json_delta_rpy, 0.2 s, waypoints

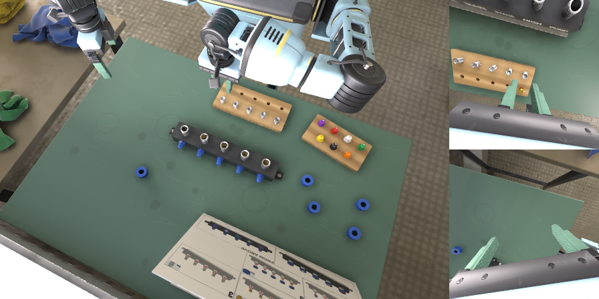R 421 -335 991, 0 0 -100, -93 -37 0, 110. L 384 -6 946, 1 1 -100, -10 -100 -1, 28. Base. Camera 819 156 1628, -34 -13 -93, -32 95 -1

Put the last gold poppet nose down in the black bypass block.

{"right": {"position": {"x": -0.1, "y": -0.1, "z": 0.6}}, "left": {"position": {"x": -40.4, "y": 1.5, "z": -20.1}, "rotation": {"roll": -0.1, "pitch": 0.0, "yaw": 0.5}}}
